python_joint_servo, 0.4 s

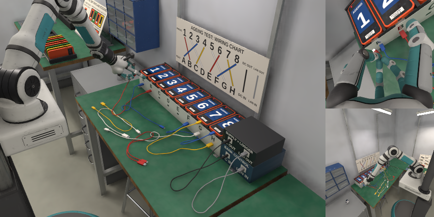R joints -42 47 100 -94 26 -53, 629 366 111, 67 2 -74, -74 -2 -67, 4, tips 0 -9 142, 89 -29 145, 8 8 144, -7 8 144, -89 -29 145. Torso joints 737. Base. Camera 38 -933 861, 42 71 -57, 85 -52 -1
arm.servo_j([-0.733, 0.817, 1.751, -1.640, 0.451, -0.929])
arm.gripper.move(0.004)
arm.move_thumb(0.000, -0.009, 0.142)
arm.move_index(0.089, -0.029, 0.145)
arm.move_middle(0.008, 0.008, 0.144)
arm.move_ring(-0.007, 0.008, 0.144)
arm.move_little(-0.089, -0.029, 0.145)
torso.move(0.737)
base.move(0.000, 0.000, 0.000)

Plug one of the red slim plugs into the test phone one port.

arm.servo_j([-0.718, 0.845, 1.690, -1.571, 0.469, -0.995])
arm.gripper.move(0.003)
arm.move_index(0.090, -0.029, 0.144)
arm.move_middle(0.006, 0.008, 0.143)
arm.move_ring(-0.005, 0.007, 0.143)
